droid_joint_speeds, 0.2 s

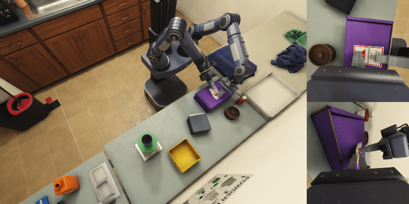R joints -34 39 3 120 -120 51 45, 516 -14 99, 87 -1 -50, 50 0 87, 8. L joints -23 52 -8 63 7 65 -76, 581 -15 90, 0 -35 -94, -100 1 0, 0. Torso joints 438. Base. Camera 734 -656 956, -38 24 -89, 56 83 -1

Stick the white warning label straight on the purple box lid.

[0.00, 0.01, 0.00, -0.01, 0.00, 0.00, 0.01, 0.88, 0.00, 0.01, 0.00, 0.00, 0.00, 0.00, 0.00, 1.00, -0.001, 0.000, 0.000, 0.00]
